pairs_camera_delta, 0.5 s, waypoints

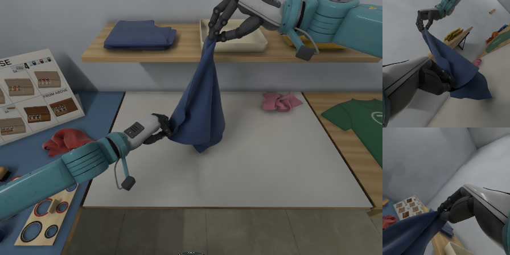R 52 -213 400, -74 26 62, -62 -62 -48, 0, tips 14 37 125, 26 47 125, 3 50 126. L -74 14 525, 42 13 90, -50 86 11, 0, tips 11 -42 123, 24 -48 125, 4 -54 125. Base. Head 0 50. Camera 606, 0 -65 -76

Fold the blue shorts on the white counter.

R: position x=+4 y=+0 z=-3 rotation rx=+0.0 ry=-3.2 rz=-3.9 thumb thumb_x=+3 thumb_y=+23 thumb_z=-9 index index_x=-7 index_y=-12 index_z=-6 middle middle_x=+1 middle_y=-7 middle_z=-3 | L: position x=+16 y=+12 z=+8 rotation rx=-0.1 ry=-0.2 rz=+0.0 grip=+1 thumb thumb_x=+6 thumb_y=-17 thumb_z=-8 index index_x=-4 index_y=+12 index_z=-5 middle middle_x=+0 middle_y=+7 middle_z=-3 | base forward=+1 left=+0 turn_left=+0.0 | head pan=+0.0 tilt=-0.1
